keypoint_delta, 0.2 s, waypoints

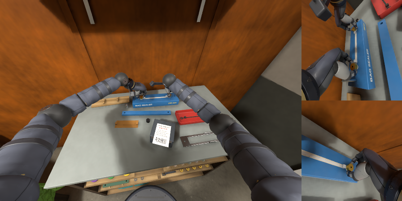R 138 476 574, 20 98 2, 15 -5 99, 10, tips 15 29 124, 15 65 126, 7 43 66, -9 40 59, -21 40 53. L -69 475 549, -5 98 19, -87 5 -50, 10, tips 16 -29 124, 15 -65 125, 6 -44 65, -10 -41 58, -21 -41 52. Base. Head 0 43. Camera 547, 0 68 73, 100 0 0

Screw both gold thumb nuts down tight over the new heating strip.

R500500497502501500497500510t500498500i500502500m500500502r500500502l500500501 L503500501493501493497500503t499501500i500498500m500500502r500501501l500501501 E501500
